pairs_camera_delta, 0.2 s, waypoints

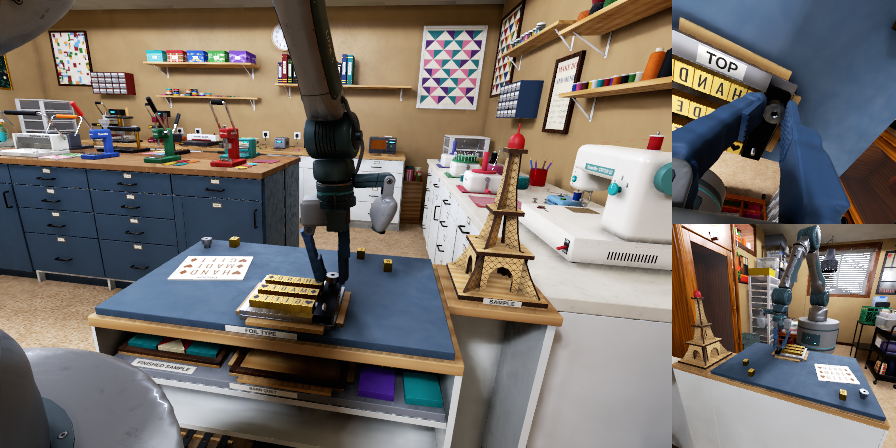R 5 94 632, 4 95 30, 100 -4 -2, 22. Base. Camera 340, 3 -95 -30

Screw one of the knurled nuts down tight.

position x=+0 y=+0 z=+0 rotation rx=+0.0 ry=+2.6 rz=+0.8 grip=-22 | base forward=+0 left=+0 turn_left=+0.0
